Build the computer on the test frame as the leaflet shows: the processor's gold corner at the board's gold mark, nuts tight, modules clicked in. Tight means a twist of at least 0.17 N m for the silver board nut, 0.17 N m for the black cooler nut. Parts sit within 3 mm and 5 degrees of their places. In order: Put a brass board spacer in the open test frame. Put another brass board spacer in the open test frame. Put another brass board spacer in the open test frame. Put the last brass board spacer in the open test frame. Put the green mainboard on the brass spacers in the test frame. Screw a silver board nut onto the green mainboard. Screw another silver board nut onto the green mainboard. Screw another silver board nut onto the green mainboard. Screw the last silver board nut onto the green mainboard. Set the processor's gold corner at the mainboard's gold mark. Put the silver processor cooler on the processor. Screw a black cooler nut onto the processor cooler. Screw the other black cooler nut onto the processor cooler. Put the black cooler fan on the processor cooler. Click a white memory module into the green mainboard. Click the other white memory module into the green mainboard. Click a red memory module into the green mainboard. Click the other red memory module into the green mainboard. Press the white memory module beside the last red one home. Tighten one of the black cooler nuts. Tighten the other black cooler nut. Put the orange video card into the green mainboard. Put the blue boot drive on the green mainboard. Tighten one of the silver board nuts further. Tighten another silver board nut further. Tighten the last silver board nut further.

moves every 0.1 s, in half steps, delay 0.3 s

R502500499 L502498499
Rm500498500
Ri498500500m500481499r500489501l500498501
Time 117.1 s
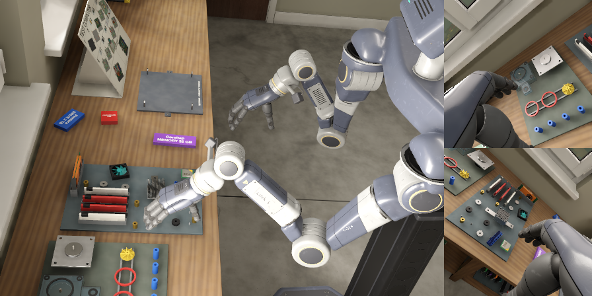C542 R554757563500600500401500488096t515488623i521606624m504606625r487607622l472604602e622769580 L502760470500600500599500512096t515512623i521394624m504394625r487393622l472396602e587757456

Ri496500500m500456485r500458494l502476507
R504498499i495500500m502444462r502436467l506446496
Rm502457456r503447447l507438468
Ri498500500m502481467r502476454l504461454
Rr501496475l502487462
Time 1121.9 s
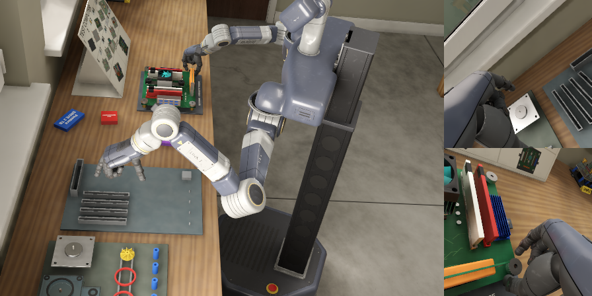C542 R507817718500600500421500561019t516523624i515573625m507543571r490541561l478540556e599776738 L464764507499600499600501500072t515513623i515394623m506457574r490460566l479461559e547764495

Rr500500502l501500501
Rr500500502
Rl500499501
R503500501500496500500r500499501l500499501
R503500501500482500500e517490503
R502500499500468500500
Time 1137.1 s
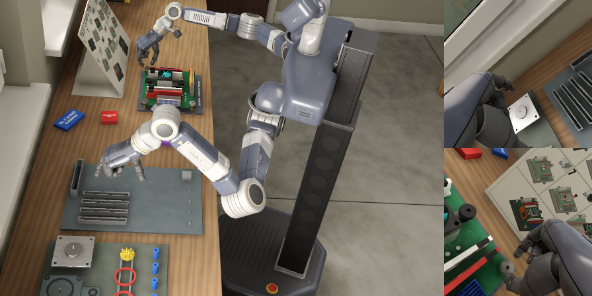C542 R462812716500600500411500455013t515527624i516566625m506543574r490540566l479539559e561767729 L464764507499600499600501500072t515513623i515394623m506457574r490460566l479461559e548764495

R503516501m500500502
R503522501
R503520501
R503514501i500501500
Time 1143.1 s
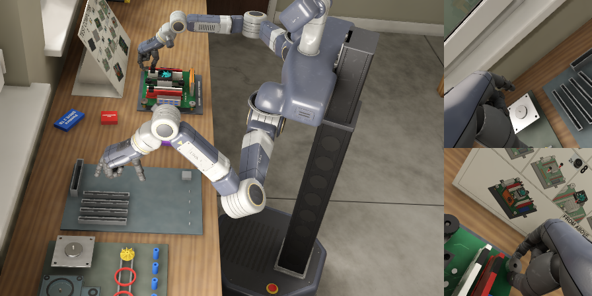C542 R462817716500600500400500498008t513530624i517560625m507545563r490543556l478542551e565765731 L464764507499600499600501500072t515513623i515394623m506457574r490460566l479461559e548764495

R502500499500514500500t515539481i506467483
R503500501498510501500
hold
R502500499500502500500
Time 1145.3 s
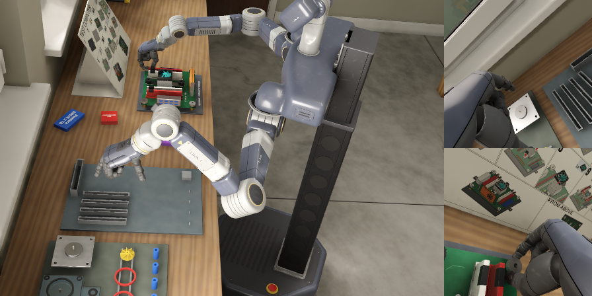C542 R462817716500600500404500529008t516530624i516560625m507545563r490543556l478542551e564762731 L465764506499600499600501500072t515513623i515394623m506457574r490460566l479461559e548764495

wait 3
R500500500500506500500
R502500499500508500500
R503500501500506500500
R501500502499506498500
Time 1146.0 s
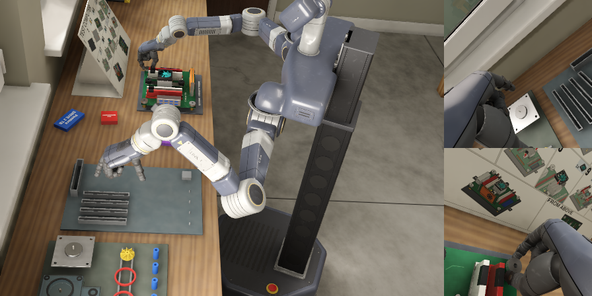C542 R462817716500600500405500530008t516529624i516560625m507545563r490543556l478542551e563762731 L465764507499600499600501500072t515513623i515394623m506457574r490460566l479461559e548764495

R502500499500508500500
R502500499500508500500
hold
hold
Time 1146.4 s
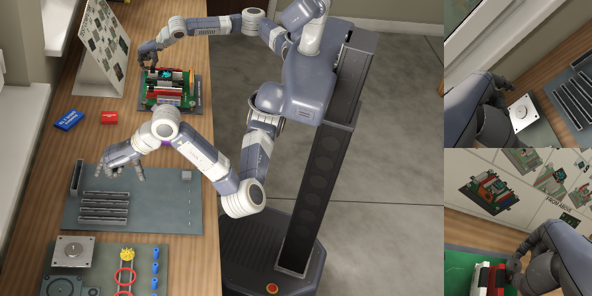C542 R462817716500600500406500533008t516529624i516560625m507545563r490543556l478542551e563762730 L465764506499600499600501500072t515513623i515394623m506457574r490460566l479461559e548764495

hold
hold
hold
hold
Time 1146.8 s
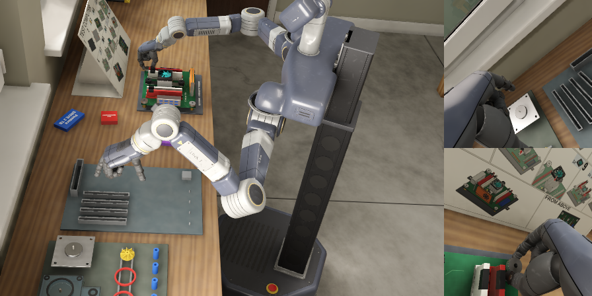C542 R462817716500600500406500535008t516530624i516560625m507545563r490543556l478542551e563762730 L465764507499600499600501500072t515513623i515394623m506457574r490460566l479461559e548764495

hold
hold
hold
hold
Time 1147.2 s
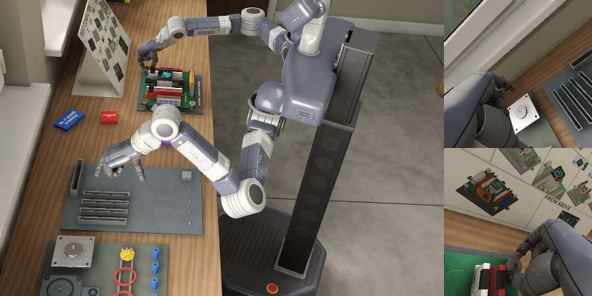C542 R462817716500600500406500535008t516530624i516560625m507545563r490543556l478542551e563762730 L465764507499600499600501500072t515513623i515394623m506457574r490460566l479461559e548764495

hold
hold
hold
hold
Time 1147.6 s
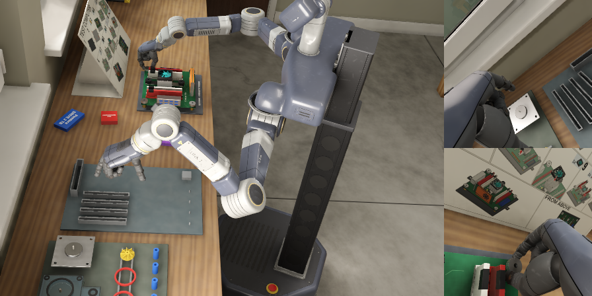C542 R462817716500600500406500535008t516530624i516560625m507545563r490543556l478542551e563762730 L465764507499600499600501500072t515513623i515394623m506457574r490460566l479461559e548764495

hold
hold
hold
hold
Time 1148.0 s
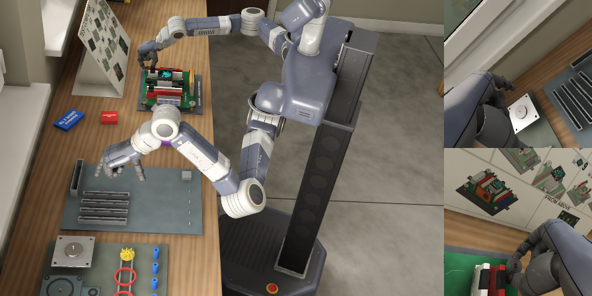C542 R462817716500600500406500535008t517530624i516560625m507545563r490543556l478542551e563762730 L465764507499600499600501500072t515513623i515394623m506457574r490460566l479461559e548764495

hold
hold
hold
hold
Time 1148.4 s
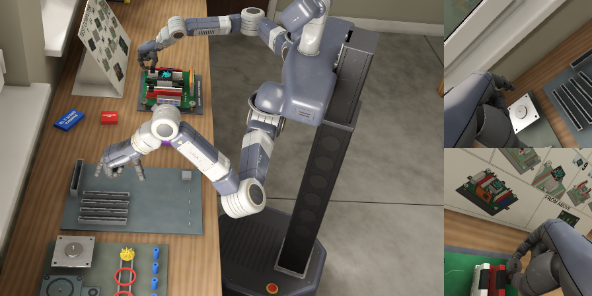C542 R462817716500600500406500535008t517530624i516560625m507545563r490543556l478542551e563762730 L465764507499600499600501500072t515513623i515394623m506457574r490460566l479461559e548764495

Rt509529489i504476490
Rt503509498i501493498
Rt500499500i500501500
Rt500498500i500502500
Rt501497500i500503500
Rt501496500i500504500m500500501r500500501
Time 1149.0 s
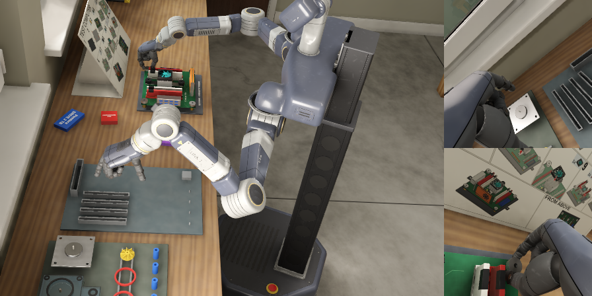C542 R462817716500600500407500536009t516529624i516561625m507545563r490543556l478542551e562762730 L465764507499600499600501500072t515513623i515394623m506457574r490460566l479461559e548764495

Rt500494500i499507500m500499505r500499502l500499501
Ri499505500m500498507r500498506l501498505
Rt499496500m500499507r500499504l500498504
Rt499498500m499500506r500498507l501498506
